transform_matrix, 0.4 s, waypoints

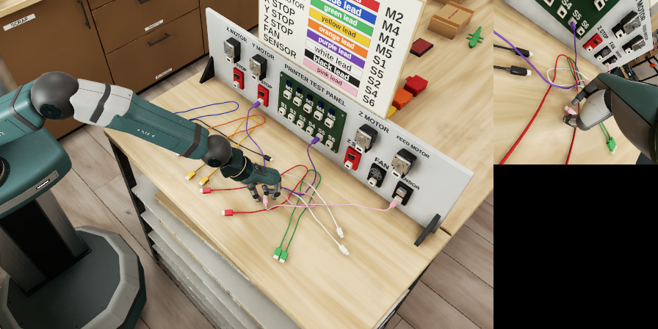R 566 527 17, 11 -2 -99, 60 80 5, 14, tips 15 26 124, 15 67 125, 6 44 69. Base. Camera 1023 33 1009, -45 42 -78, 69 73 -1
matrix: -0.789 0.603 0.114 0.566 0.605 0.796 -0.024 0.527 -0.105 0.050 -0.993 0.017; gripper: 0.014; thumb: 0.015 0.026 0.124; index: 0.015 0.067 0.125; middle: 0.006 0.044 0.069
base: 0.000 0.000 0.000

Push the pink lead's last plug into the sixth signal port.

matrix: -0.783 0.611 0.117 0.572 0.613 0.790 -0.023 0.522 -0.106 0.054 -0.993 0.017; gripper: 0.012; thumb: 0.015 0.028 0.124; index: 0.015 0.066 0.126; middle: 0.006 0.044 0.073
